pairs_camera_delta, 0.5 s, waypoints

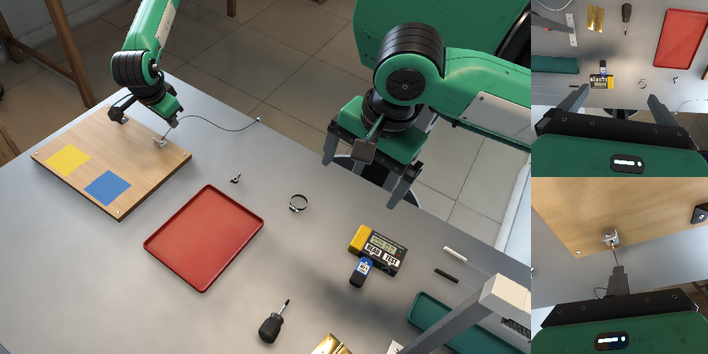R -233 -138 973, 15 39 91, -77 -53 35, 0. L 147 1 600, -7 62 78, -75 -55 37, 110. Base. Camera 750, 7 -62 -78

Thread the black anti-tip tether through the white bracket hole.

R: position x=+1 y=-1 z=-1 | L: position x=+0 y=+0 z=+0 rotation rx=+0.0 ry=+0.0 rz=+0.0 | base forward=+0 left=+0 turn_left=+0.0
